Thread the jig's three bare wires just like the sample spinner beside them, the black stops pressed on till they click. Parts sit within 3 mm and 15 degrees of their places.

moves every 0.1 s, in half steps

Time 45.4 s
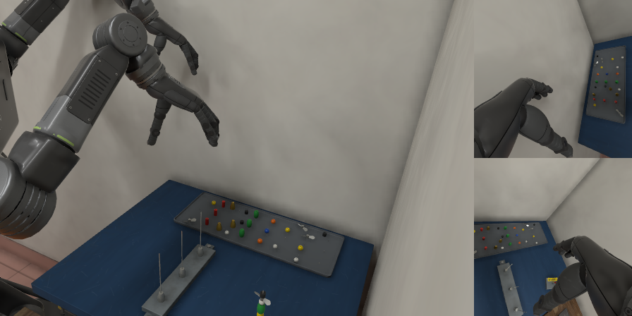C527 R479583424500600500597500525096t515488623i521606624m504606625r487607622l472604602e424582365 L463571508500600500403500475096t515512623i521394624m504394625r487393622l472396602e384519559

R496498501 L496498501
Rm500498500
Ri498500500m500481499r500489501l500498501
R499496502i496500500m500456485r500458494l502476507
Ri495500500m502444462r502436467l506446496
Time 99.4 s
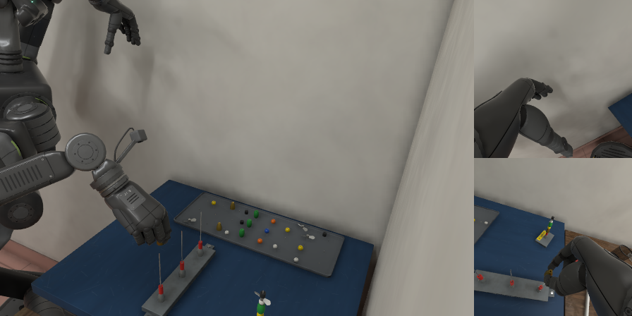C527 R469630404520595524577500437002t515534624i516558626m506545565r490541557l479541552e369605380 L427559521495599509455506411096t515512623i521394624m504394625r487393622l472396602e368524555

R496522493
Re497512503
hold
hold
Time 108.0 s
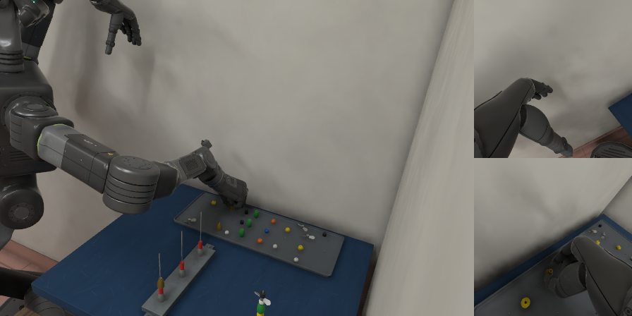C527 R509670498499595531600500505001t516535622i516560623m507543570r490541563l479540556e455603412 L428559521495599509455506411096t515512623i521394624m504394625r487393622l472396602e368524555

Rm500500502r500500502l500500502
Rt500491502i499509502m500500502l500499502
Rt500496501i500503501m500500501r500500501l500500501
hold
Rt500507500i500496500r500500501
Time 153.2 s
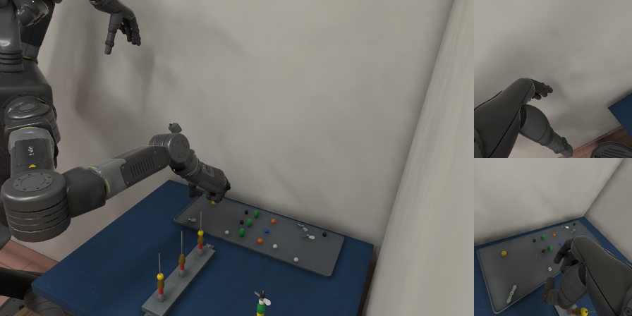C527 R491644467493595529598501519016t517525607i517569608m507544574r491540566l479539559e425598386 L427559521495599509455506411096t515512623i521394624m504394625r487393622l472396602e368524555

R507562596502496499500
R507562596499494498500
R507560596
R507560594501496498500
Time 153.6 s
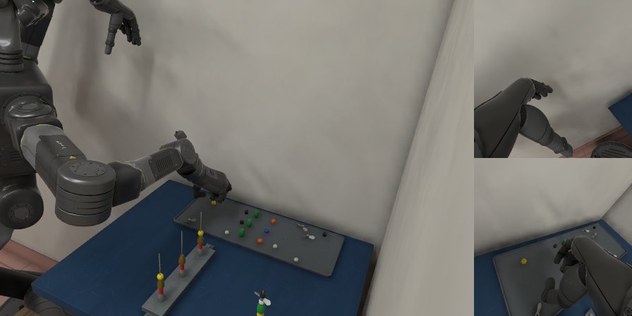C527 R493658488492595529597501522016t517525607i517569608m507544574r491540566l479539559e441597397 L428559521495599509455506411096t515512623i521394624m504394625r487393622l472396602e368524555

R506554586502496499500
R504548570
R502538549499498498500
R500530529499498498500
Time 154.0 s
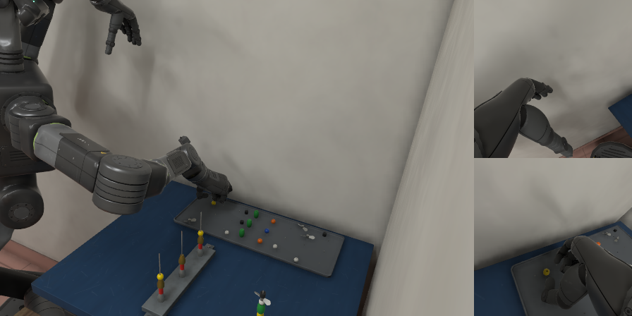C527 R494668502492595529597501525016t517525607i517569608m507544574r491540566l479539559e452600408 L428559522495599509455506411096t515512623i521394624m504394625r487393622l472396602e368524555

R500516515
hold
hold
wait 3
R498498499
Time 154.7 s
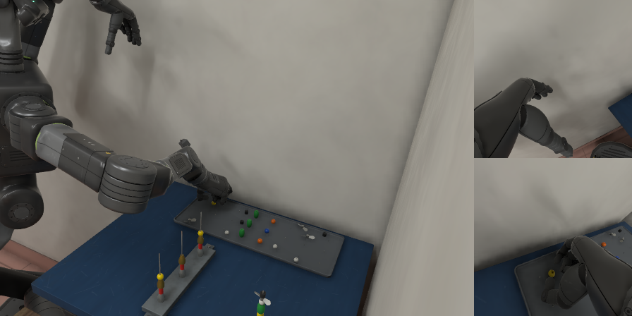C527 R494671503492595529597500525016t517525607i517569608m507544574r491540566l479539559e454601410 L428559521495599509455506411096t515512623i521394624m504394625r487393622l472396602e368524555

hold
hold
hold
R502502501t500502500i500498500
R505506503502502499500t500503499i500497499
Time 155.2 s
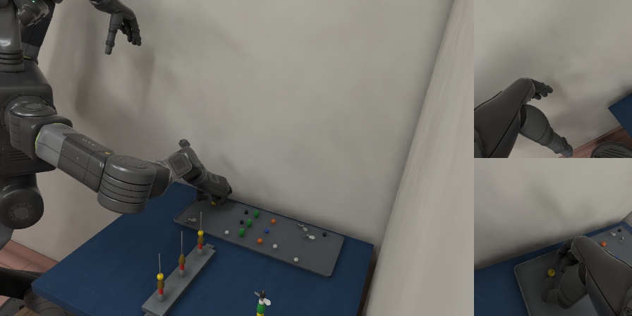C527 R494671503492595529597500525016t517525607i517568608m507544574r491540566l479539559e453601410 L428559521495599509455506411096t515512623i521394624m504394625r487393622l472396602e368524555

R504512501t500502500i500498500
R501514502t500502499i500498499
R498514501t500500501i500500501e504498505
R499512502t500499500
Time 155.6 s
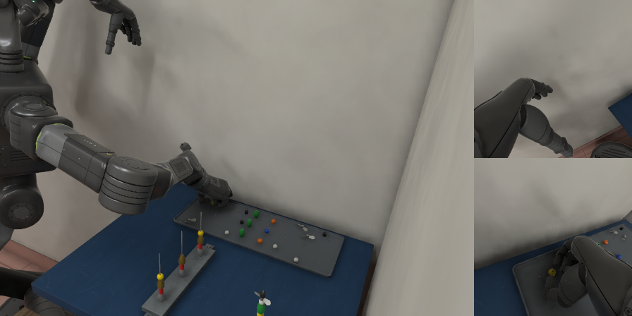C527 R494674503492595530597500524012t517528606i517566607m507544574r491540566l479539559e454602411 L428559521495599509455506411096t515512623i521394624m504394625r487393622l472396602e368524555

R500506500t500499500i500501500
R498502501
hold
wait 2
Rt500505500i500495500
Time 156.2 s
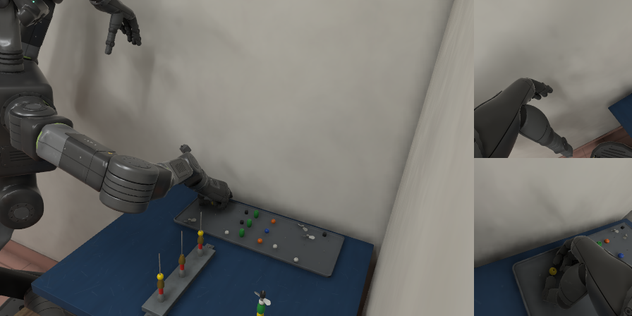C527 R494675503493595530597500524013t517527606i517567607m507544574r491540566l479539559e454602411 L428559521495599509455506411096t515512623i521394624m504394625r487393622l472396602e368524555

hold
hold
Ri500495500
Rt500501500
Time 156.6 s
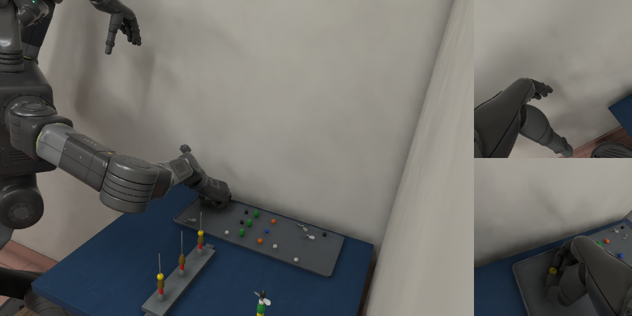C527 R494675503492595530597500524006t517532606i518562608m507544574r491540566l479539559e454602411 L428559521495599509455506411096t515512623i521394624m504394625r487393622l472396602e368524555

Rt500501500i500495500
Rt500503500i500495500
Rt500504500i500495500
Rt500499500i500499500
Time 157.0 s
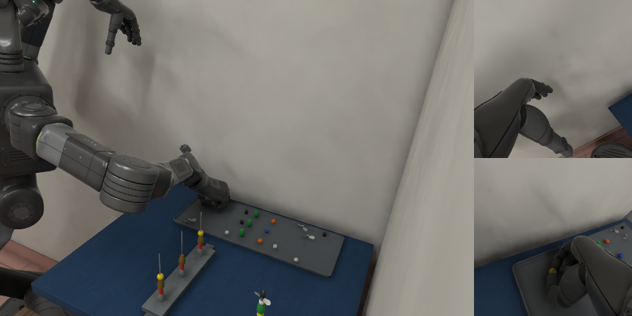C527 R494675503493595530597500524002t517533607i518557609m507544574r491540566l479539559e454602411 L428559521495599509455506411096t515512623i521394624m504394625r487393622l472396602e368524555

Rt501502498i501497498m500500499r500501499l500500499
Rm500500497r500500497l501500497
Rt501504498i501497498
Rt500503499m500500497r500500497
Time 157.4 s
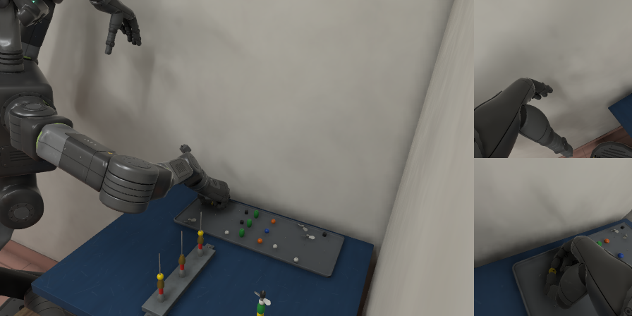C527 R494675503493595530597500524002t518533606i519557608m507544572r491540564l479539557e454602411 L428559521495599509455506411096t515512623i521394624m504394625r487393622l472396602e368524555

Ri500496498m500500497r499500497l500501498
R498494501m500500497
R498486501m500500497r500501498l500501498
R498472492
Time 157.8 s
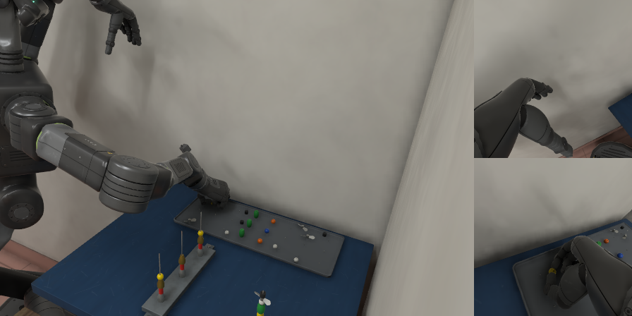C527 R494674503492595530597500524002t518533607i518557608m507544568r490540560l479540555e454602411 L428559521495599509455506411096t515512623i521394624m504394625r487393622l472396602e368524555

R496460478500502500500
R490448457498504501500m500500499r499501499
R485436434498508501500
R482430418500510500500
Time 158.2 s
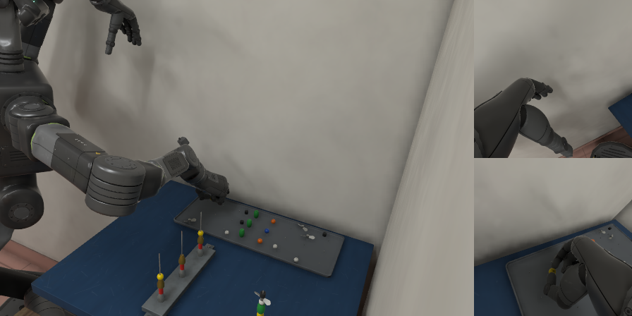C527 R493667497493595530597500522002t518533607i518557608m507544567r490541560l479540554e448599403 L428559521495599509455506411096t515512623i521394624m504394625r487393622l472396602e368524555

R482426409500510500500
R480428410500508500500
R480426410500508500500
R482426409500510500500
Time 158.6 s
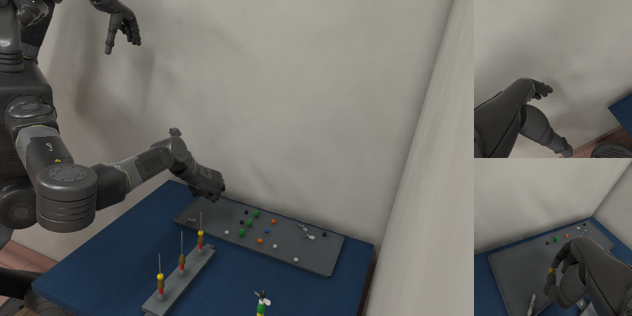C527 R489651477496595531599500515002t518533607i518557608m507544566r490541559l479540554e430597389 L428559521495599509455506411096t515512623i521394624m504394625r487393622l472396602e368524555

R482426409498510501500e410512456
R481432408499510502500
R480440404499510502500
R480454397500512500500
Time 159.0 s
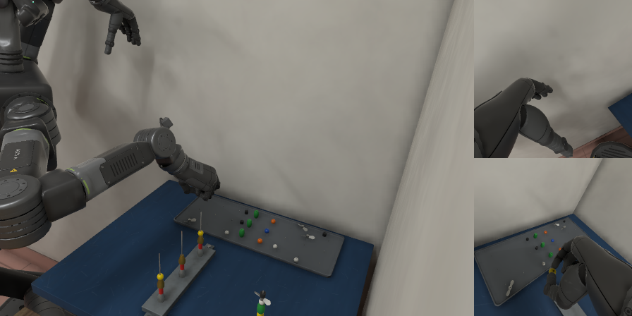C527 R486639461497595531600500509002t518533607i518557608m507544566r490541559l479540554e413599381 L427559521495599509455506411096t515512623i521394624m504394625r487393622l472396602e368524555

R479464392500512500500e402520479
R478476388500512500500e404522486
R478486388499512502500e412520492
R480498395498512501500
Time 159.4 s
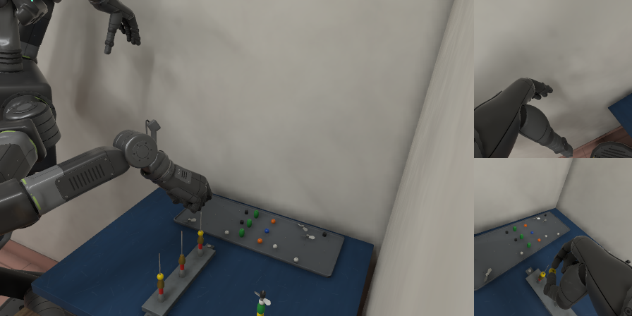C527 R482633440500595531600500501002t518533607i518557608m507544566r490541559l479540554e394603378 L427559521495599509455506411096t515512623i521394624m504394625r487393622l472396602e368523555

R482506409498510501500
R488514437500508500500
R494522466
R499522490
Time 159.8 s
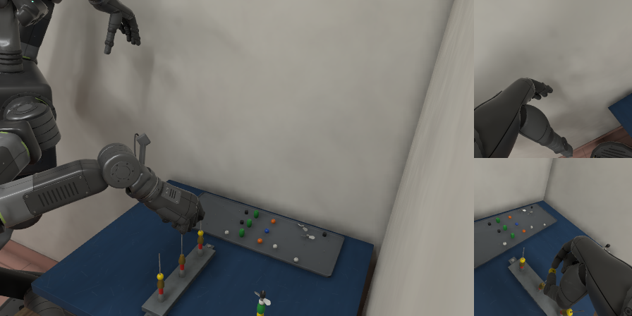C527 R479635423502595531600500494002t518533607i518557608m507544566r490541559l479540554e383605378 L427559521495599509455506411096t515512623i521394624m504394625r487393622l472396602e368524555

R501512502498500501500
R501504504
hold
hold
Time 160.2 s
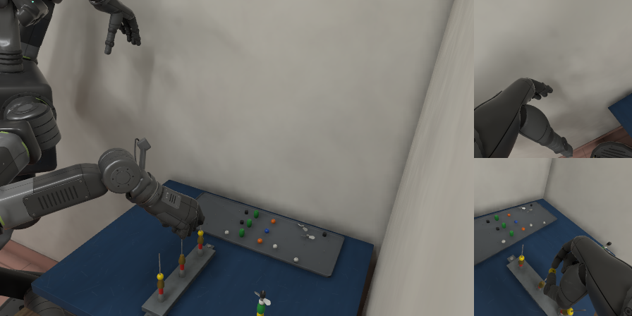C527 R479637422502595530600500494002t518533607i518557608m507544566r490541559l479540554e383605378 L427559521495599509455506411096t515512623i521394624m504394625r487393622l472396602e368524555

hold
hold
R504498505
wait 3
R501502502
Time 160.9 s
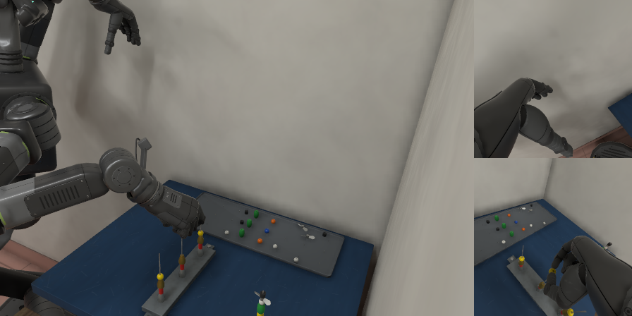C527 R479637423502595530600500494002t518533607i518557608m507544566r490541559l479540554e383604378 L427559521495599509455506411096t515512623i521394624m504394625r487393622l472396602e368524555

R500506500
R500510500e496512501
R501512502e494510500
R501514502
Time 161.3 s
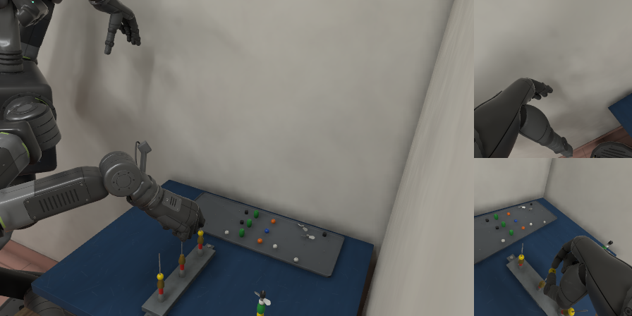C527 R479639422502595531600500494002t518533607i518557608m507544566r490541559l479540554e383606378 L427559521495599509455506411096t515512623i521394624m504394625r487393622l472396602e368524555

R501518502
R501530502
R501540504t499503498l500500499
R499552502e494508502
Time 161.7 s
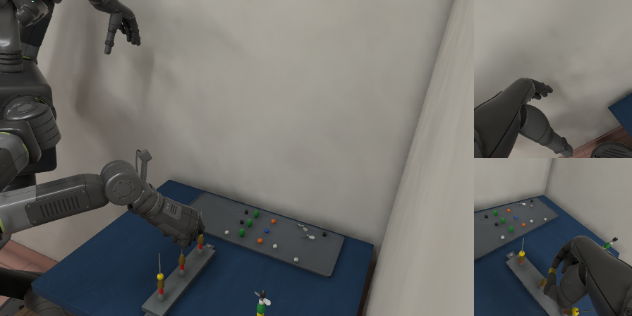C527 R479644422501595530600500494002t518533607i518557608m507544566r490541559l479540554e382606378 L427559521495599509455506411096t515512623i521394624m504394625r487393622l472396602e368524555

R499554502e494512502
R501542502e496510501
R501524502e498506501
R501510502
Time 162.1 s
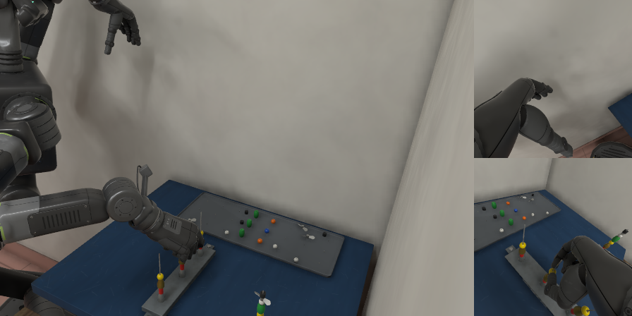C527 R479654422502595531600500494002t517534606i518557608m507544566r490542559l478540553e382607378 L427559521495599509455506411096t515512623i521394624m504394625r487393622l472396602e368524555

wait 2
R501498504
hold
Rt500501499i500498499
R501496502t499500500i500499500
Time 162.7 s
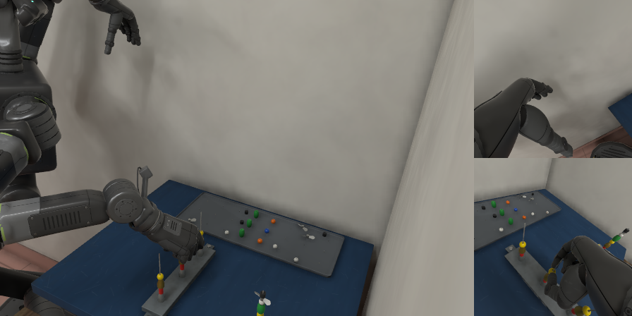C527 R479654422502595531600500494002t517534606i518557608m507544566r490542559l478540553e382608378 L427559521495599509455506411096t515512623i521394624m504394625r487393622l472396602e368524555

R501494502t500499500i500501500
R501494502t500498500i500502500
R501488504t501497501i500503500
R499478504t500493501i499508499m500500503r500500502l500500502
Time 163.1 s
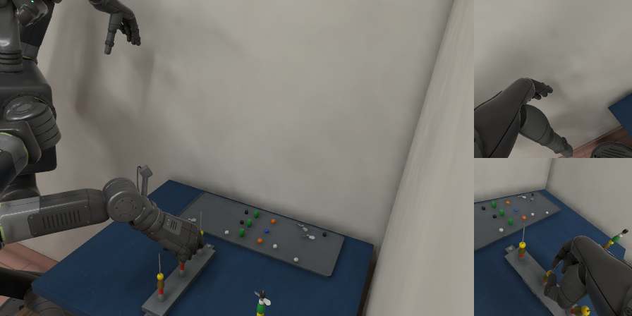C527 R479653422502595530600500494004t517532607i518559608m507544566r490542559l478540553e382607378 L427559521495599509455506411096t515512623i521394624m504394625r487393622l472396602e368524555

R499458504t500491501i499511499m500500505l501498503
R501440502t500494500m500500506l501498503
R504426505t500498499r500500502l501499503e512492499
R508418512m499500503r500500502e525496499
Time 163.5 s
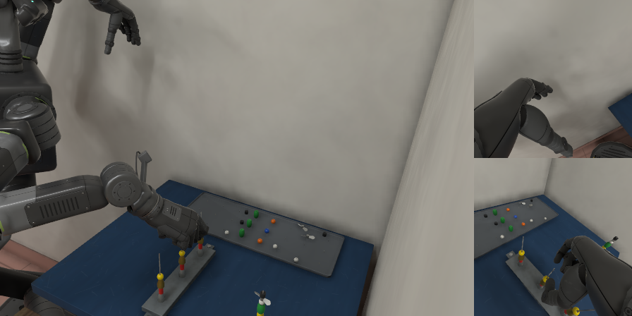C527 R479643422502595530600500494017t517524607i517569607m507544572r490541562l479538557e382605378 L427559521495599509455506411096t515512623i521394624m504394625r487393622l472396602e368524555

R519430530r500500502
R539456555498498501500r500500502l500500502
R557482579496496501500r500500502
R567494593494496500500
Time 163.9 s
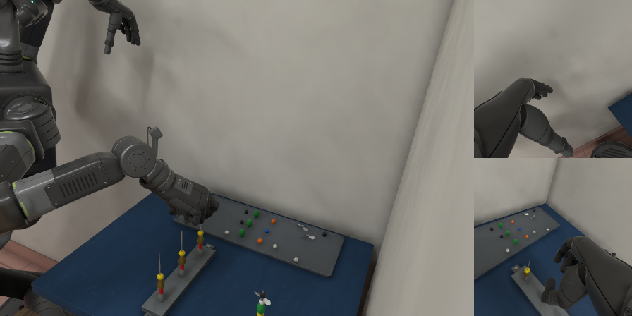C527 R486633431501596529600500495017t517525606i517570607m506544574r490541564l478539559e395602378 L427559521495599509455506411096t515512623i521394624m504394625r487393622l472396602e368524555

R567504595494496500500r500499501e616482518
R566518595494496500500e614486527
R564532592494496500500r500499501
R561548586496496499500
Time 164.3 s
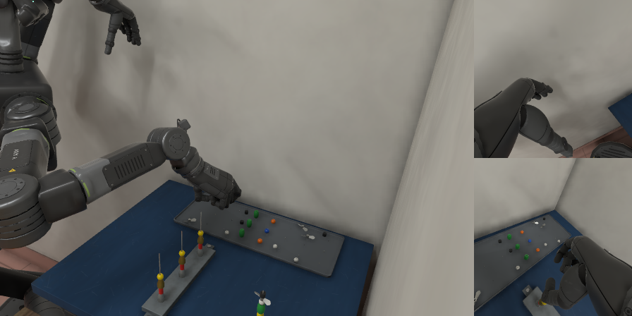C527 R499637449500597525600501498017t517525606i517570607m506544574r490541565l478539559e417598383 L428559521495599509455506411096t515512623i521394624m504394625r487393622l472396602e368524555

R558556585496496499500
R558558583495496497500
R558558583495496497500
R557560581496498499500
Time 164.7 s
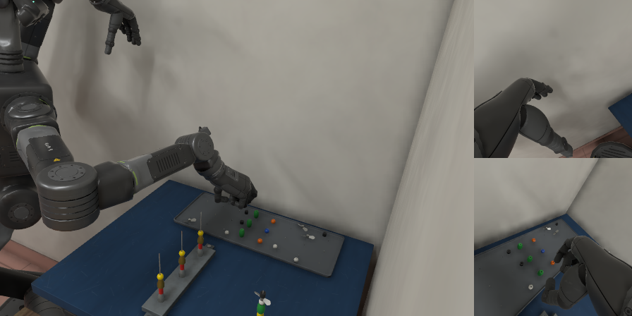C527 R510648465499598522600500501017t517525606i517570607m506544574r490540566l478539559e436597393 L428559521495599509455506411096t515512623i521394624m504394625r487393622l472396602e368524555

R557560581496498499500
R557558581496498499500
R554554576495496497500e571506577
R547548568
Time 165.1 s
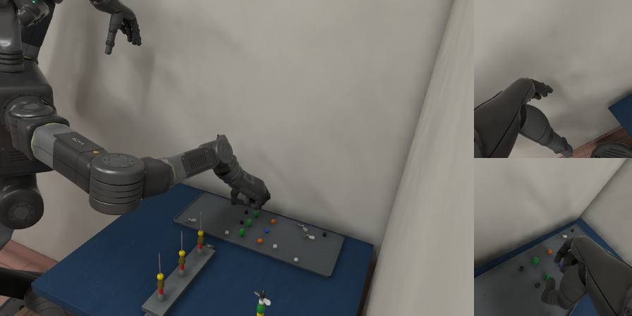C527 R520658479499598520600501503017t517525606i517570607m506544574r490540566l478539559e452598407 L428559521495599509455506411096t515512623i521394624m504394625r487393622l472396602e368524555

R536540552497498497500
R522536533498500499500
R511524518
hold
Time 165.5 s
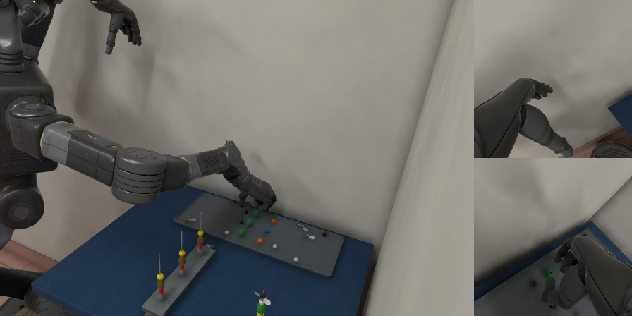C527 R527667488499598518600500504017t517525606i517570607m506544574r490540566l478539559e458600416 L428559522495599509455506411096t515512623i521394624m504394625r487393622l472396602e368524555

hold
hold
hold
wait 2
R496496499
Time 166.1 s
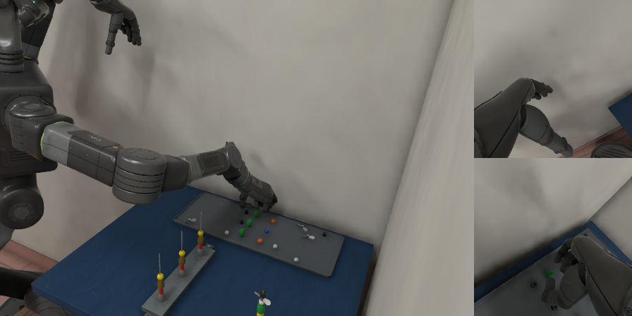C527 R527668488499598518600500504017t517525606i517570607m506544574r490540566l478539559e458600416 L428559521495599509455506411096t515512623i521394624m504394625r487393622l472396602e368524555

hold
hold
hold
R501502498t501502500i500498500
R503510497498498501500
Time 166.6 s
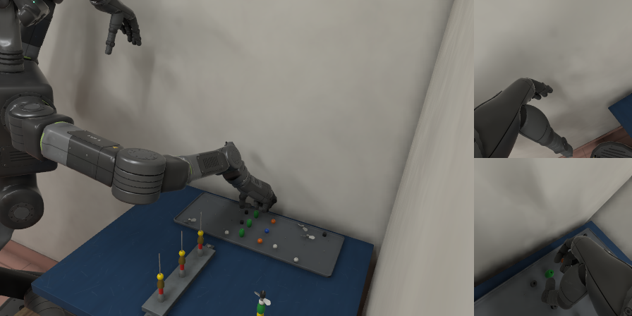C527 R527668488500598518600500504017t517525606i517570607m506544574r490540566l478539559e458600416 L428559521495599509455506411096t515512623i521394624m504394625r487393622l472396602e368524555

R501522498
R500530500i500499500
R498528501t500503499i500497499m500500498r500500498l501501499
R498518501t500499500i500499500m501500500r501500500l501500500
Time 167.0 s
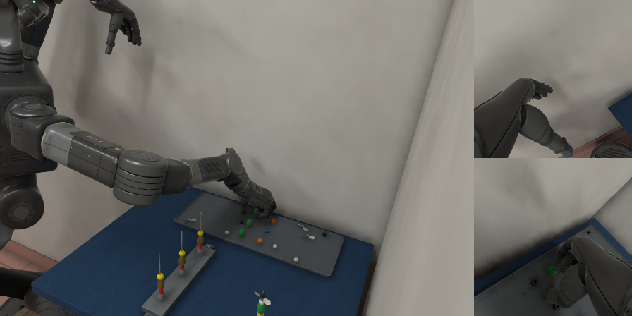C527 R527673487499599517600500505013t518527606i517568607m506544574r490540566l478539559e458602417 L428559521495599509455506411096t515512623i521394624m504394625r487393622l472396602e368524555

R498506501t500502499i500497499m500500499r500500499l500500499
Rt500499501i500501501m500500502r500500501l500500501
R498498501m500500501
hold
hold
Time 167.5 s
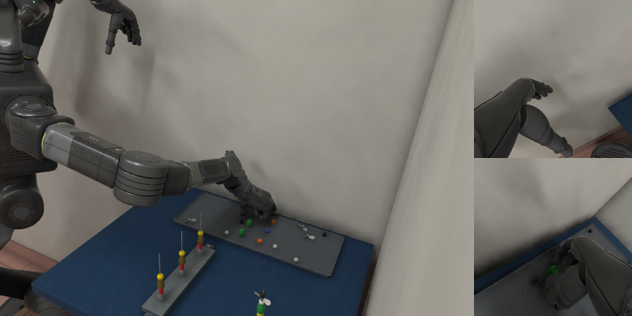C527 R527674487499599517600500505013t518527607i517567608m506543574r490540566l479539560e458602417 L428559521495599509455506411096t515512623i521394624m504394625r487393622l472396602e368524555

Rt500505500i500495500
hold
Ri501495500
Ri501495500
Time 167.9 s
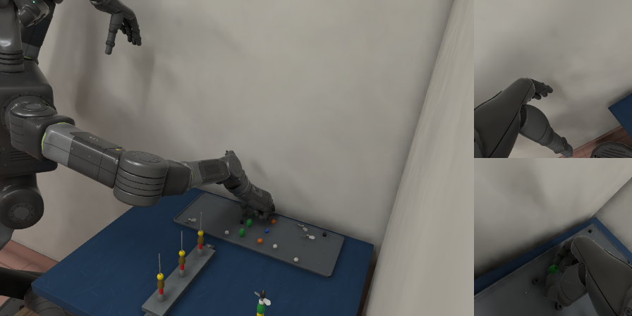C527 R527674487499599517600500505006t518532607i518562608m506543574r490540566l479539560e458602417 L428559521495599509455506411096t515512623i521394624m504394625r487393622l472396602e368524555

Ri501495500
Rt500501500i500495500
Rt500499499i500499499
Rt500502498i500498498m500500498r500500498l500500498
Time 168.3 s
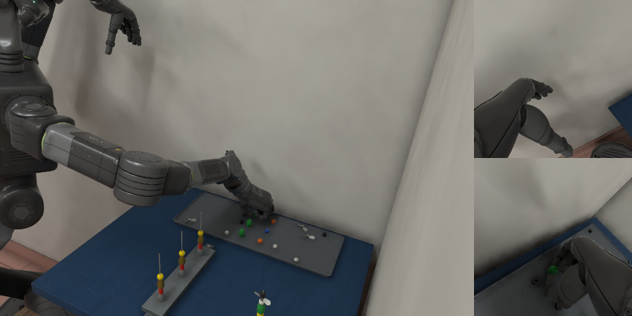C527 R527674487499599517600500505005t517531607i518560608m506543574r490540566l479539560e458602417 L428559521495599509455506411096t515512623i521394624m504394625r487393622l472396602e368524555

Rm500500497r500500497l501500497
Rt501504499i501496499m500500497
Rm500500497r500500497l501501497
Rm500500497r500500497
